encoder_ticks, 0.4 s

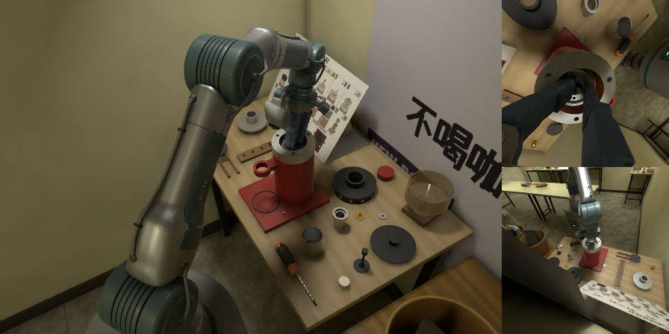R joints -42 45 77 3 74 -79, 454 405 230, -25 -15 -96, -83 -48 29, 19. Torso joints 201. Base. Camera 163 -330 980, 15 67 -73, 94 -32 -10
1566,2562,2924,2088,2896,1148,19,201,0,0,2048

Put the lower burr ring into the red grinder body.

1566,2548,2923,2086,2907,1149,12,201,0,0,2048
